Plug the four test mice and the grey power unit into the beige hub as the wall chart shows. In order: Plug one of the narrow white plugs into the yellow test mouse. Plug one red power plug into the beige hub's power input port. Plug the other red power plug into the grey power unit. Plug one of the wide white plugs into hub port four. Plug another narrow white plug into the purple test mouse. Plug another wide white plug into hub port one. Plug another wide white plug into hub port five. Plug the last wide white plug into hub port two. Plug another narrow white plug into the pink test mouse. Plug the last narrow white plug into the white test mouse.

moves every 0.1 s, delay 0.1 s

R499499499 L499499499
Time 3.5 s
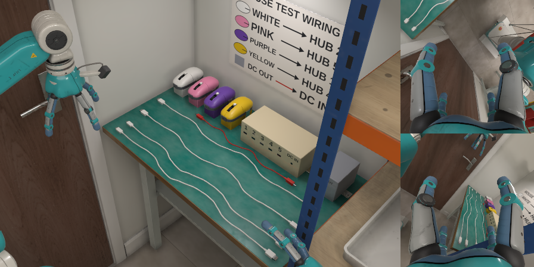C543 R532692369431515571572509568126t500427623i572500623m500572623r428500623e578747297 L425670446500600499583500444126t500573623i573500623m500427623r427500623e372652412

R493499494
R484499485
R480499480 L500498499
R480499480
R485499486
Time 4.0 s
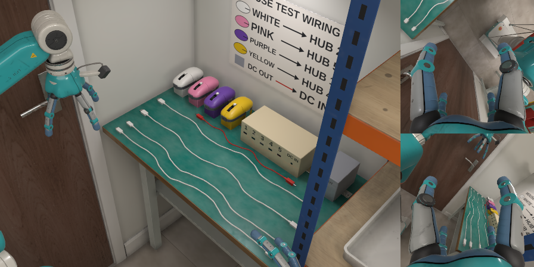C543 R525692362431515571572509568126t500427623i572500623m500572623r428500623e578747294 L425670446500600499583500444126t500573623i573500623m500427623r427500623e372652412

hold
hold
hold
R499499499
B500500499
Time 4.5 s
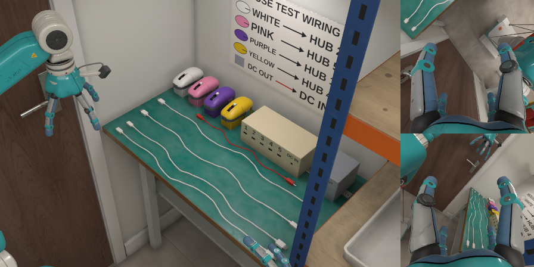C543 R523692360431515571572509568126t500427623i572500623m500572623r428500623e578747292 L425670446499600499583500444126t500573623i573500623m500427623r427500623e372652412

B503500492
B507500480
R501499500 B511499466
B516498454
R501499499 L502499500 B520497446
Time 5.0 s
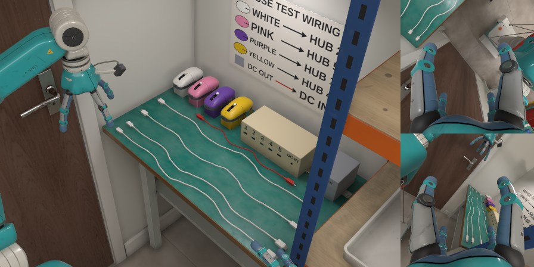C543 R527692356436515576577509563126t500427623i572500623m500572623r428500623e577747287 L436670449500600500578500438126t500573623i573500623m500427623r427500623e379652418

B523495440
B525493438
B526491443
B527489447
B526487449
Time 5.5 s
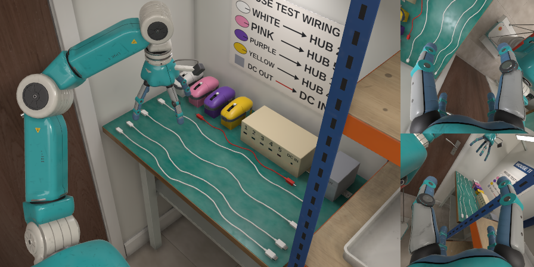C543 R541692341460515590592509539126t500427623i572500623m500572623r428500623e570747260 L481670455499600500558500419126t500573623i573500623m500427623r427500623e415652441

B524485453
B523483459
B520481468
B517479478
B514478490
